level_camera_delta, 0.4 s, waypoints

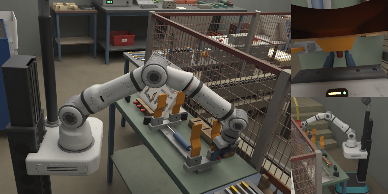R 390 758 945, -9 98 19, 89 0 45, 31. Base. Camera 1657, 4 46 89, 100 -9 0

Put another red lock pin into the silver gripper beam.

R504494494501500501502 B500500500
